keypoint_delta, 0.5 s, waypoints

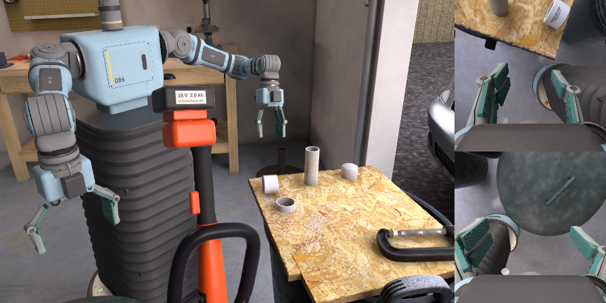R -291 407 567, 0 100 0, -73 0 -69, 120. L 125 463 1185, -2 92 -38, -89 -20 -42, 70. Camera 1333, -2 41 91, 100 4 0

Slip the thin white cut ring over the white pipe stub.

R500501499504499504497499498 L508544342487463462505449401
